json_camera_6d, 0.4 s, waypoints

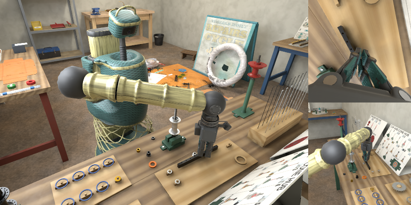R 204 201 781, 1 86 52, -19 51 -84, 5. Base. Camera 622, 0 -85 -52
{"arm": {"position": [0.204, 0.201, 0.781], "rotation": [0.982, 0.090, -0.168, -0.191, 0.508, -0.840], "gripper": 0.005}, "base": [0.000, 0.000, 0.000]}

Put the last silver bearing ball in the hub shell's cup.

{"arm": {"position": [0.184, 0.136, 0.766], "rotation": [0.920, 0.194, -0.341, -0.392, 0.476, -0.787], "gripper": 0.002}, "base": [0.000, 0.000, 0.000]}
